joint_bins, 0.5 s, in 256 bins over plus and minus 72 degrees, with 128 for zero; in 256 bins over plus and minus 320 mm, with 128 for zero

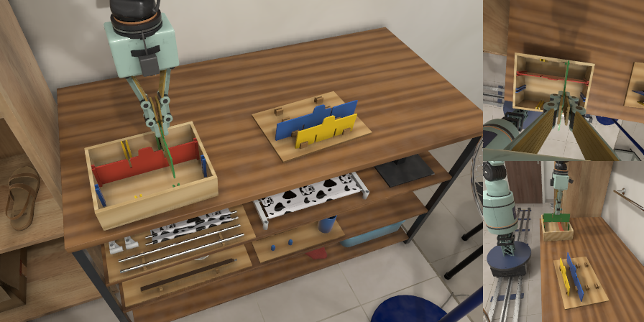R joints 38 29 122 -4 32 -37, 504 -385 188, -6 0 -100, 4 -100 0, 3. Torso joints 101. Camera -143 -349 784, 61 -23 -76, -33 -94 2

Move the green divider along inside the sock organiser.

128 131 129 127 124 129 0 128
